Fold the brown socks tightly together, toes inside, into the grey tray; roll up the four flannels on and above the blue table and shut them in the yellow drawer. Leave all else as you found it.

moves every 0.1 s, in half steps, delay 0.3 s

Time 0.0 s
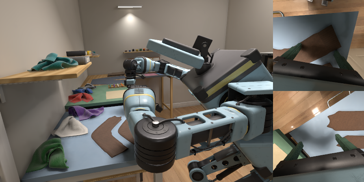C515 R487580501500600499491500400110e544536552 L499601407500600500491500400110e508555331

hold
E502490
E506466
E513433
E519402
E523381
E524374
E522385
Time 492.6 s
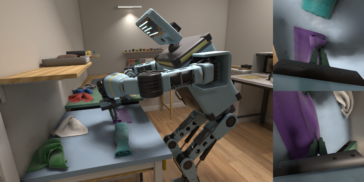C515 R456597500443575466425436484007e482547596 L462599465514598514404517480008e511536405

R500500500500500498510
R500500500499500496503
R498500500499500496504
R500500500501500494500
R500498500502500490504
R502500500504500480500e495478497
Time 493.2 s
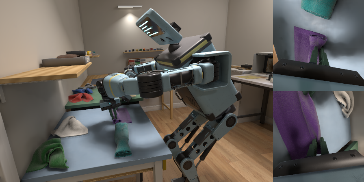C515 R456597500445576465424437485011e482547596 L462599465515598514404517480008e511537405

R504500501506500471504
R504496501507500467500
R504494501507500467505
R504490501506500469500
R504488501506500469500
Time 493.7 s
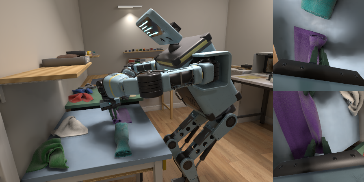C515 R457596500459586468414452482023e481543595 L462599465515598514404517480008e511537405

R500484500506500469500
R498482500506500469500
R494484499506500469500
R490490498507498467500
R486494497507500467500
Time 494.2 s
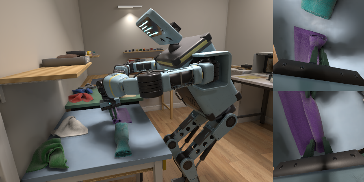C515 R457593500486596474404481481028e479539592 L462599465515598514404517480008e511537405

R486498497506500469500
R486500497505500475500
R490500498504500482500
R494500499
hold
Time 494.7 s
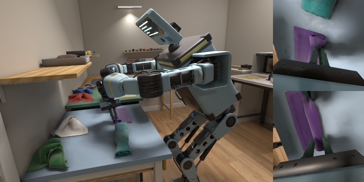C515 R454591500516597480403512480028e477539583 L462599465515598514404517480008e511537405

hold
hold
R498506500
R496512499
R496520499502500498500
R496524499
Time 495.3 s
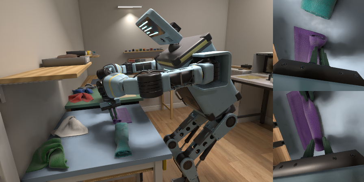C515 R453591499521596481403517480028e476539579 L462599465515598514404517480008e511537405

R496526499
R498524500
R500522500
R500516500
R500508500
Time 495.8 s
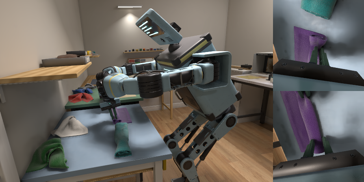C515 R452596499521596482404518480028e477541578 L462599465515598514404517480008e511537405

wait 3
R500502500
hold
hold
R500502500
R500504500
R500504498500500500494
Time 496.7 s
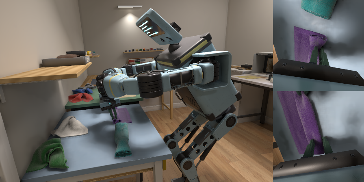C515 R452599499521596482404518480028e477543578 L462599465515598514404517480008e511537405

R502502498
R502500500500500500493
R504502501500500500492
R504502501500500500491
R504502501500500500495
R504504503500500500497
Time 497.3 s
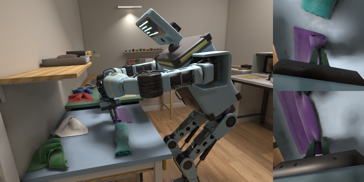C515 R453599499521596482404518480015e477543578 L462599465515598514404517480008e511537405

R504504501
R504504501
R504502503
hold
R502504500
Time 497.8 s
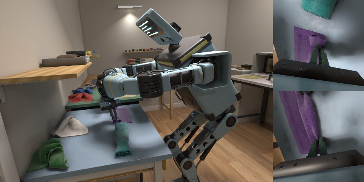C515 R454599499521596482404517480008e477543579 L462599465515598514404517480008e511537405

hold
hold
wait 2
R500498502499500504500 L502498498499500504500
R502492502498500510500 L504492499498500510500
R504484503497500516500 L506486501497500516500
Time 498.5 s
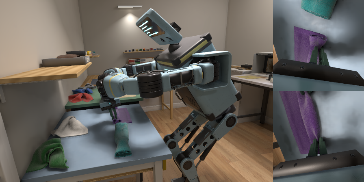C515 R455599499521596482404517480008e477543579 L462599465515598514404517480008e511537405

R505478503496500520500 L506480501496500520500
R505480503495500525500 L508480502495500524500
R507482504494500527500 L508482500494500527500
R509486504494500527500 L510486500494500529500
R510488502494500529500 L512488502492500527500
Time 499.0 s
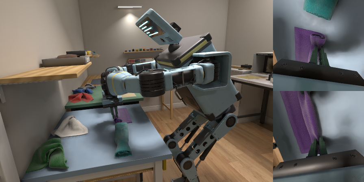C515 R455596500511597479402507480008e477541584 L463597465504599512402507480008e513534402

R514494503494500529500 L514492503492500527500e511482484
R516496503494500527500 L516496503494500527500
R518498504494500527500 L518498504494500529500
R518498504494500527500 L518498504494500529500
R518498504494500527500 L518498504494500527500
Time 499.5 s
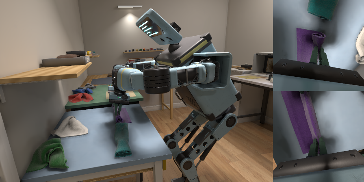C515 R458593501485595474404479480008e479539592 L466593465478597506404480480008e517530396

R520498504494500527500 L520498504495500525500
R520502504497500526500e503506507 L520502504495500525500
R520504504495500524500e503508505 L520506504495500524500
R518508504495500524500 L520508504496498522500
R518512504496500522500 L520512504496498520500
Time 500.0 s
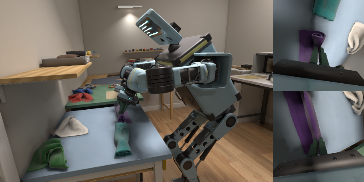C515 R464592502459586468414452482007e481541597 L472592466451587500414452483008e519530393

R518514504497500516500 L518514504496500518500
R518516504498500512500 L516516503496500511500
R514514503498500508500 L512514502496500507500e494510507
R508510502 L510512502e497506504
R504506501500500502500 L504506501500500502500e498500502
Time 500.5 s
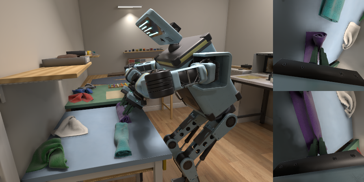C515 R468594503445576466423438484007e482545597 L476595467437578498424437484008e519534394

hold
L500500500
hold
R502500500
R508500500501500494500 L508500500501500494500
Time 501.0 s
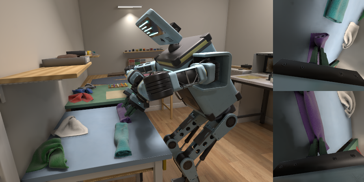C515 R470597503442573465426434485007e482548597 L478597468434575497426434485008e518536395

R516500499504500489500 L516498501502500488500
R525498499506500483500 L524498501506500483500
R533500497504500478500 L533498499507500477500
R534500493505500476500 L534498495505500476500
R533500488505498476500e492486480 L533500488505500476500
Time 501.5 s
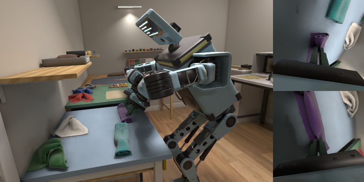C515 R473597503446577466422439484007e482547596 L481597468438579498422439484008e518535394

R527500477504500480500 L527500477504500480500
R521500468503500484500 L521500468503500484500
R518500463503500486500 L518500463503500486500
R516500462502500488500 L514500462502500488500
R514500462502500488500 L514500462502500488500e538490465
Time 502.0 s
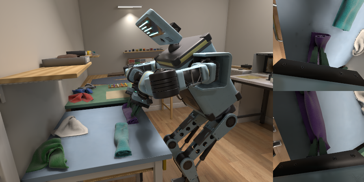C515 R481596499463588470412456481007e480545592 L489596464455589501412456482007e522533389

R512502462502500490500 L514502462502500490500e537488469
R512502462 L512502462501500494500
R512500462 L510500459
R510500461 L510500459
R508500459 L510502461
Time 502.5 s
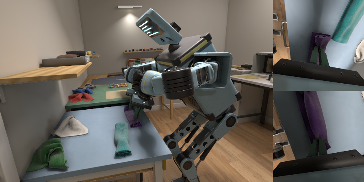C515 R485596489472592472408466481007e477545580 L493596454464593504408465481007e532531380

R508500461 L508502461
R508500461 L508500461
R508500461 L508500459
R508500461 L508500459
R506500460 L508500461
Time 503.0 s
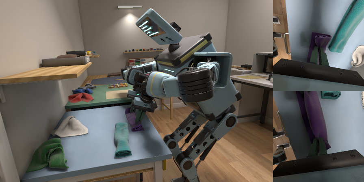C515 R488596477472592472408466481007e477546566 L496596442465593504408466481007e546531370

R508500461e505496458 L508502461
R508500461e504494460 L508502461
R508500461 L508500461
R508502461 L508500461498500500500
R508502461 L508500459
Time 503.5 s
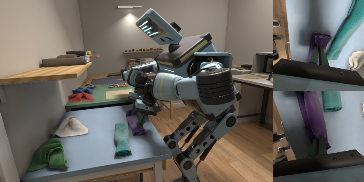C515 R490596466472592472408466481007e478546554 L498596431465593504408466481007e559531365

R508502461 L508502459
R510500461 L508502461
R510500461 L508502461
R508502461 L508500461
R508502461 L508500461
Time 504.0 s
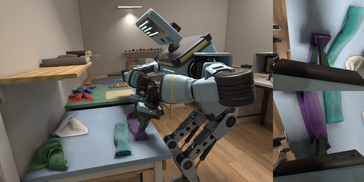C515 R493597457472592472408466481007e480546546 L500596421465593503408466481007e569532363

R508502461 L508502459
R508500459 L508502459
R508500461 L508502461
R508502461 L508502461
R506502460 L508502461
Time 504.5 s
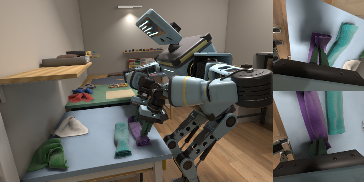C515 R495597446472592472408466480007e483546536 L503597411465593503408466481007e581532361

R506502469 L507502467
R504500478 L505502476
hold
R499500496 L501500496
hold
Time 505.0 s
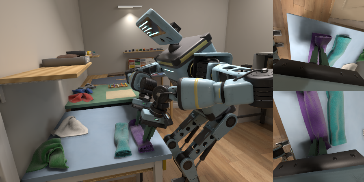C515 R497597436472592472408466480007e488546526 L505597401465593504408466481007e590533362

R500502500
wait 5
R500502500500500498497
R500502500500500498510 L500502500500500500505
R500502500500500500504
R500500500500500500500 L500502500500500500505
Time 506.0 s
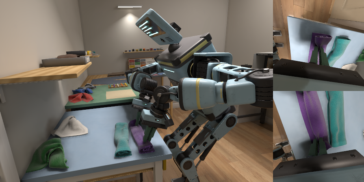C515 R497597435472592471408466481007e489546525 L505597400465593503408466481007e591533362

R500500500500500498497 L500502502500500498500
R500500500498500498511 L502502502500500498506
R502500500499500494500 L504500501501500494500
R506500501502500490506 L506500501502500490506
R506502501502500490500 L506500501502500490500
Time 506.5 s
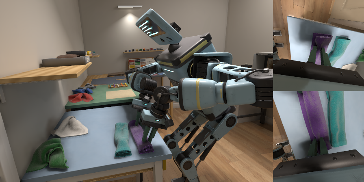C515 R497597435473592471408467481020e489547526 L505597400465594504408466481021e591533362

R506502501502500490500 L504500501502500490503
R504496501503500486500 L504496501503500486500
R504490501503500484500 L504492501503500484500
R502484500503500484500 L502484500503500484500
R500478500503500484503 L500478500503500486500e476486499
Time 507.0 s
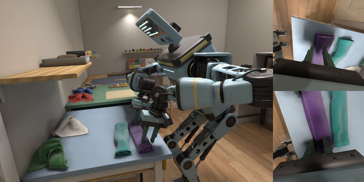C515 R498597436480594472406474480028e489547526 L506597400472596505406474480031e589533361

R498474502503500484500 L498474500503500484500
R494476501503500486500 L496474501503500484500
R491478502503500486500 L491478502503500484500
R491478502503500486500 L489478504503500486500
R491482502502500488500 L491482504502500488500
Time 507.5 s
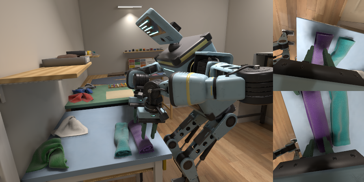C515 R499592436494597475403489480031e489546526 L506592400486599508403488480031e583530361

R493488503502500492500 L493488503502500492500
R496494501501500496500
hold
L500500500
hold
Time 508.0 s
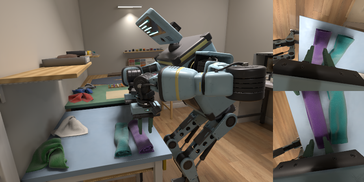C515 R496587437505597478402500480031e488544526 L504587401498599510402500480031e575528362

hold
hold
R500498500
R500498498
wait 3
R490502498496500499505 L489502496500500498506
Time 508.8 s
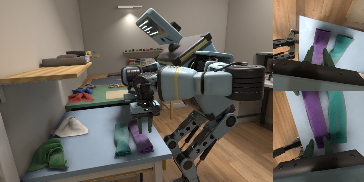C515 R496587436505597478402501480031e489544525 L504587401498599510402500480031e575528362

R477504493493500496517 L475504493500500498517
R464508486487500495500 L459508490500500498500e462492505
R455510483483500494529 L450510486501500496512e453490509
R451510482483500492500 L444508484
R451508482483500492532 L444508484500500498512
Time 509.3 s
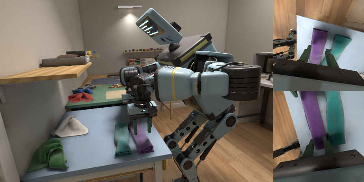C515 R492588435507596472402501479031e488546527 L499588400499599511402501480048e570527363

R451510482481502494500 L444510484501500496500
R453510482481502494509 L446510485501500496506
R460506486485500495500 L456508487
R472504488489500496500 L469506490
R487502493 L485502495498500500500
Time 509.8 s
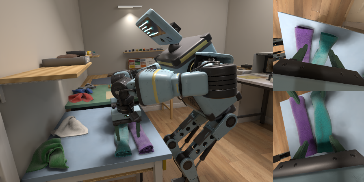C515 R478590430513589457402505480077e488550529 L484591396503599512402505480077e556527367

hold
L500500500500500500500
hold
R500502500
R502504500 L501502494
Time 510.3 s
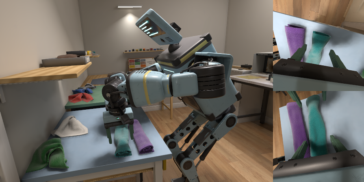C515 R474591428515586452402506480077e488551528 L479591394504599511402506480077e552527368

R504508501 L502506490
R504512501 L505512485
R506516501 L506516483500500498500
R504520501 L505520485
R502524500 L502524490e500502500
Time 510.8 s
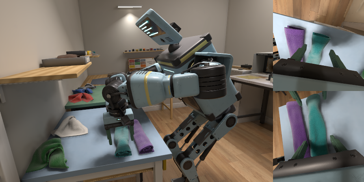C515 R475592428515587452402505480077e488552528 L480592393503599511402506480077e552528368

R502526500 L502526492e496502501
R502524500500500502500 L501524496
R500520500 L500520498
R498514500 L500514500
R498508500 L500508502
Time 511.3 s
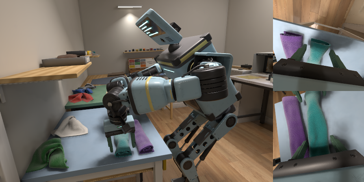C515 R476598428515587452402505480077e489555529 L481598390504599512402507480077e553529368

hold
hold
hold
R498502500500500500497 L498500500500500500496
R496502499 L498500500500500500489
R494502499500500502492 L496500499
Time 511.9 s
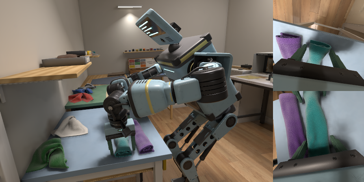C515 R476600428514586452402505480077e489556529 L481601390504599511402506480077e552530368

R494502499500500502485 L496500497500500500482
R492502498 L494500499
R492502498502500500490 L494502499502500500485
R492502498502500500490 L494502499
R492502498500500502493 L495500497500500500490
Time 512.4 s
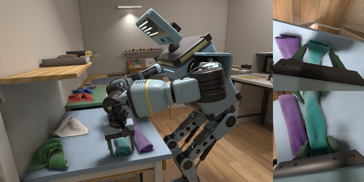C515 R475600428515586452402505480059e490556529 L480601389504599511402506480067e552530368

R492502498 L494500499500500500490
R492502500500500500493 L494500499500500500494
R492502498 L494500499
R492504498500500502493 L496500499500500502492
R494504499 L496500499
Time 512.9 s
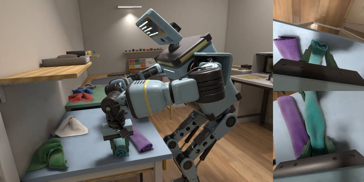C515 R473600428515586452402505480043e490555527 L479601389504599512402507480043e551531368

R494504501502500500492 L494500499500500500493
R492504498 L494500499
R492504498500500500497 L494502499500500500497
R492504498500500502500
R494504501
